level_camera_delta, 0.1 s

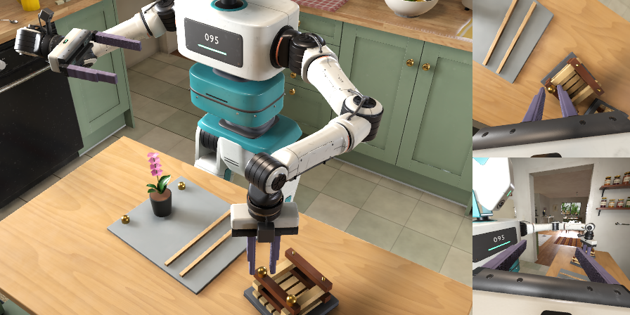R -274 570 1111, 96 7 -27, -28 13 -95, 128. L 48 848 710, 0 100 0, 100 0 5, 32. Base. Camera 952, 0 61 79, 100 1 0

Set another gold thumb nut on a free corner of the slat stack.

R500500500 L479478511493489503504 B500500500
